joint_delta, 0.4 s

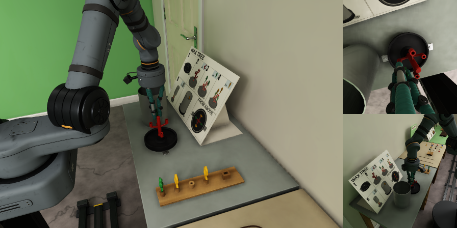R joints 1 -55 35 108 -12 45 13, 430 284 890, -1 -1 -100, 48 -88 1, 14. Torso joints 755. Base. Camera 308 -492 1389, 20 82 -54, 96 -28 -7

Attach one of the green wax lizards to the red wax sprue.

R503497513503506480505494 B500500500
